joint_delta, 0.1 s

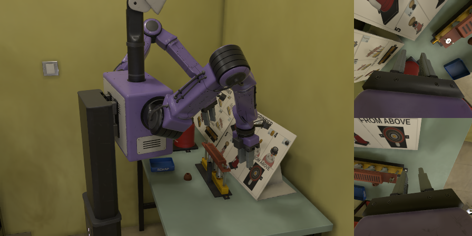R joints 159 37 12 135 101 47 33, 398 -239 180, 14 3 -99, 15 -99 -1, 30. L joints 145 27 31 122 98 51 -14, 459 155 193, 22 0 -98, -89 -40 -20, 36. Torso joints 840. Base. Camera -335 -1212 814, 39 85 -36, 91 -41 1

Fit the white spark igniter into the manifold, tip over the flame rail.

R514457415512338397670500 L544563426487444480394500 B500500500
